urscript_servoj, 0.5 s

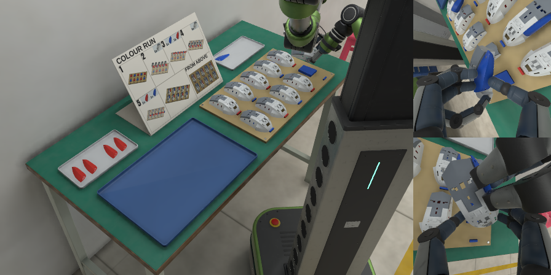R joints -19 -1 109 31 -97 43, 509 -3 114, 59 27 -76, 76 -52 40, 53, tips 0 -36 145, 12 34 146, -12 33 146. L joints -24 33 68 -13 -104 -160, 531 31 136, -61 19 -77, 79 11 -60, 17, tips 0 18 129, 12 -15 130, -12 -17 130. Torso joints 680. Base. Camera -892 500 1050, 71 -4 -70, -5 -100 0
servoj([-0.3376, -0.0133, 1.9084, 0.5494, -1.7011, 0.7442]) # right
rq_move(149) # right
set_thumb([0.000, -0.036, 0.145]) # right
set_index([0.012, 0.034, 0.146]) # right
set_middle([-0.012, 0.033, 0.146]) # right
servoj([-0.4260, 0.5788, 1.1865, -0.2198, -1.8085, -2.7987]) # left
rq_move(220) # left
set_thumb([0.000, 0.018, 0.129]) # left
set_index([0.012, -0.015, 0.130]) # left
set_middle([-0.012, -0.017, 0.130]) # left
set_torso([0.680])
set_base([0.000, 0.000, 0.0000])

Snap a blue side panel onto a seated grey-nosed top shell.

servoj([-0.3362, -0.0114, 1.9098, 0.5509, -1.6978, 0.7491]) # right
rq_move(179) # right
set_thumb([0.000, -0.008, 0.137]) # right
set_index([0.012, 0.011, 0.140]) # right
set_middle([-0.012, 0.012, 0.140]) # right
servoj([-0.4319, 0.6031, 1.1503, -0.2364, -1.8095, -2.8101]) # left
rq_move(223) # left
set_thumb([0.000, 0.017, 0.129]) # left
set_base([0.000, 0.000, -0.0004])
